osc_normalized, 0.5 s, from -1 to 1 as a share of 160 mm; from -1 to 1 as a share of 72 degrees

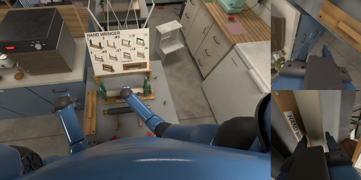R 543 6 69, 50 1 -86, 86 0 50, 65. L 489 384 153, 51 21 -83, -78 -29 -55, 49. Base. Head -7 62. Camera 95 -8 930, 47 -6 -88, -12 -99 0

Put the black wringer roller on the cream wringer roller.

[-0.151, 0.002, 0.226, 0.000, 0.000, 0.000, -0.50, 0.000, 0.000, 0.000, 0.000, 0.000, 0.000, -0.05, 0.000, 0.000, 0.000, 0.000, 0.000]
